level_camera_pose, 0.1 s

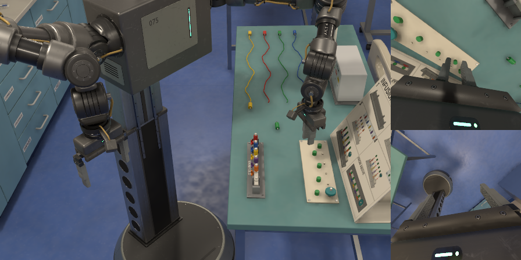R -269 796 874, 0 100 0, -71 0 -71, 110. L 323 1040 1254, 0 100 0, -31 0 95, 25. Camera 1138, -4 62 79, 100 6 0
R433699469500600500429500429110 L581760563500600500469500595025

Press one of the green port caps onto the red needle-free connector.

R433699468 L588767568500600501461500592025
